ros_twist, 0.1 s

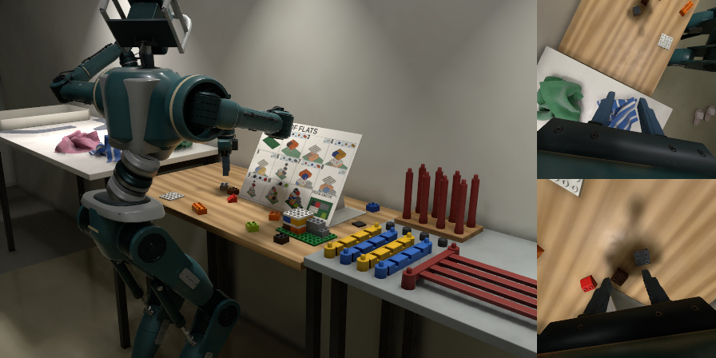R 377 88 83, 0 -1 -100, 69 73 -1, 53. L 285 501 322, 9 -33 -94, -97 -24 -1, 40. Base. Camera -785 -1367 584, 66 70 -28, 73 -69 -1

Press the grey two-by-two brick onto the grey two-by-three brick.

right_twist: {linear: {x: 0.042, y: 0.097, z: -0.041}, angular: {x: 0.00, y: 0.00, z: 0.00}}
right_gripper: {position: 0.053}
left_twist: {linear: {x: 0.000, y: 0.000, z: 0.000}, angular: {x: 0.00, y: 0.00, z: 0.00}}
left_gripper: {position: 0.040}
cmd_vel: {linear: {x: 0.000, y: 0.000}, angular: {z: 0.00}}
